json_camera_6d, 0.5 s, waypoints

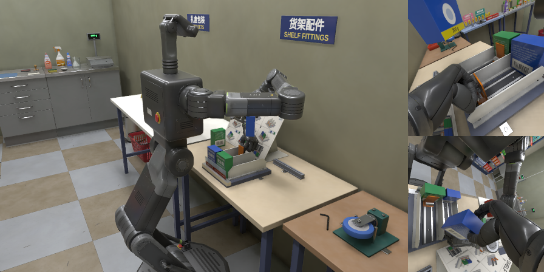R 229 -103 1560, 4 79 61, -98 -8 16, 37, tips 15 19 125, 24 71 125, 7 71 125, -10 43 56, -22 42 51. L 208 93 1690, -29 95 8, -32 -18 93, 0, tips 21 -44 81, 18 -42 122, 6 -44 74, -10 -40 66, -22 -39 60. Base. Camera 786, -2 -93 -37
{"right": {"position": [0.229, -0.103, 1.560], "rotation": [-0.174, 0.602, -0.780, -0.984, -0.078, 0.160], "gripper": 0.037, "thumb": [0.015, 0.019, 0.125], "index": [0.024, 0.071, 0.125], "middle": [0.007, 0.071, 0.125], "ring": [-0.010, 0.043, 0.056], "little": [-0.022, 0.042, 0.051]}, "left": {"position": [0.208, 0.093, 1.690], "rotation": [-0.903, -0.243, -0.355, -0.319, -0.178, 0.931], "gripper": 0.000, "thumb": [0.021, -0.044, 0.081], "index": [0.018, -0.042, 0.122], "middle": [0.006, -0.044, 0.074], "ring": [-0.010, -0.040, 0.066], "little": [-0.022, -0.039, 0.060]}, "base": [0.000, 0.000, 0.000]}

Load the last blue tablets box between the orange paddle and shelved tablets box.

{"right": {"position": [0.130, -0.079, 1.578], "rotation": [0.271, 0.572, -0.774, -0.962, 0.127, -0.243], "gripper": 0.022, "thumb": [0.016, 0.041, 0.119], "index": [0.022, 0.060, 0.122], "middle": [0.006, 0.059, 0.121], "ring": [-0.011, 0.042, 0.056], "little": [-0.021, 0.042, 0.051]}, "left": {"position": [0.208, 0.100, 1.699], "rotation": [-0.902, -0.236, -0.361, -0.322, -0.188, 0.928], "gripper": 0.000, "thumb": [0.021, -0.044, 0.080], "index": [0.019, -0.039, 0.120], "middle": [0.006, -0.044, 0.074], "ring": [-0.010, -0.040, 0.067], "little": [-0.023, -0.039, 0.061]}, "base": [0.000, 0.000, 0.000]}
